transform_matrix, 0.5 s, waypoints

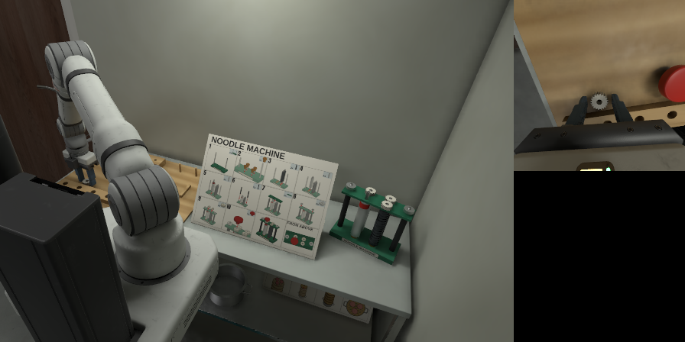R 395 519 26, 1 -1 -100, -8 -100 1, 44. Base. Camera -367 -355 814, 78 24 -57, 33 -94 6
matrix: 0.997 -0.082 0.009 0.395 -0.082 -0.997 -0.007 0.519 0.010 0.006 -1.000 0.026; gripper: 0.044
base: 0.000 0.000 0.000

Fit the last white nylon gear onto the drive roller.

matrix: 0.996 -0.090 0.010 0.395 -0.090 -0.996 -0.005 0.519 0.011 0.004 -1.000 0.026; gripper: 0.005
